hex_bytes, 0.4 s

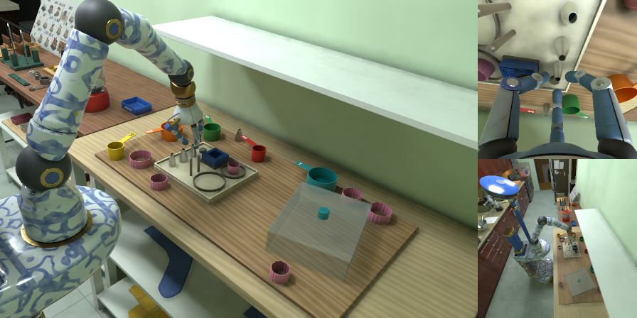R -109 640 1139, 12 98 17, -46 -10 88, 30, tips 0 -23 146, 20 12 146, -20 11 146. Base. Camera 1585, 3 52 85, 100 -6 0

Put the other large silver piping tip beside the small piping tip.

7C88167E5800800800C118007D380082C81D8017DA817801800800800
